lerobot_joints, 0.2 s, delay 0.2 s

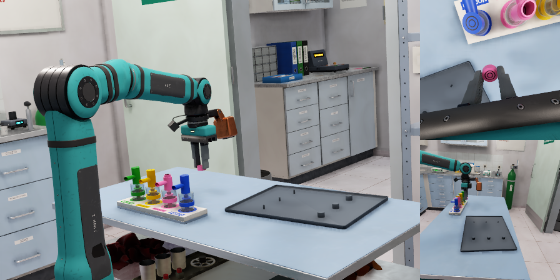R joints -12 -4 105 0 78 17, 607 112 146, 0 0 -100, 9 100 0, 26. Camera -708 -1081 530, 74 65 -17, 65 -76 -8
{"j1.pos": -11.6, "j2.pos": -3.6, "j3.pos": 105.0, "j4.pos": -0.1, "j5.pos": 78.3, "j6.pos": 16.8, "grip.pos": 23}

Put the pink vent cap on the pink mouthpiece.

{"j1.pos": -21.1, "j2.pos": -7.7, "j3.pos": 107.9, "j4.pos": 0.3, "j5.pos": 79.7, "j6.pos": 26.2, "grip.pos": 0}
